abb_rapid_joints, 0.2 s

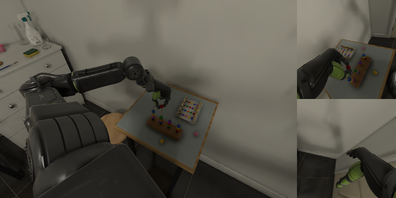R joints 92 60 -58 114 -105 97 -132, 465 -265 394, 0 0 -100, 100 0 0, 96, tips 15 -12 123, 21 106 124, 4 106 125, -13 107 122, -28 104 102. L joints -26 71 24 122 77 -58 10, 381 357 164, -5 -15 -99, -96 26 1, 6, tips 16 -31 125, 16 -60 125, 7 -44 65, -10 -42 59, -21 -41 53. Torso joints 445. Base. Head 51 46. Camera 72 64 635, 43 55 -72, 78 -62 0
T_ROB_R: MoveAbsJ [92.0,60.1,-58.1,114.1,-105.0,97.3,-131.7], vmax, fine, tool0;
T_ROB_R: g_MoveTo 96.0;
T_ROB_R: Set_thumb [14.9,-12.0,123.1];
T_ROB_R: Set_index [21.1,105.6,124.2];
T_ROB_R: Set_middle [3.9,106.3,125.3];
T_ROB_R: Set_ring [-12.5,106.7,121.6];
T_ROB_R: Set_little [-28.1,104.4,102.2];
T_ROB_L: MoveAbsJ [-26.0,71.3,23.9,121.6,76.9,-58.5,9.9], vmax, fine, tool0;
T_ROB_L: g_MoveTo 6.0;
T_ROB_L: Set_thumb [16.0,-30.9,124.5];
T_ROB_L: Set_index [15.9,-59.6,125.4];
T_ROB_L: Set_middle [6.7,-44.3,65.4];
T_ROB_L: Set_ring [-10.2,-42.1,58.5];
T_ROB_L: Set_little [-21.4,-40.7,52.9];
Set_torso [444.8];
Set_base [0.0,0.0,0.0];
Set_head [51.4,45.7];

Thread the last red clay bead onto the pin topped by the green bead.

T_ROB_L: MoveAbsJ [-25.7,71.6,23.0,122.1,76.2,-58.0,10.9], vmax, fine, tool0;
T_ROB_L: g_MoveTo 0.0;
T_ROB_L: Set_thumb [16.4,-35.3,123.2];
T_ROB_L: Set_index [15.9,-54.4,124.3];
T_ROB_L: Set_middle [6.7,-44.3,67.1];
T_ROB_L: Set_ring [-10.3,-42.2,58.5];
T_ROB_L: Set_little [-21.2,-40.7,53.5];
Set_base [-0.1,0.0,0.0];
Set_head [51.3,45.7];
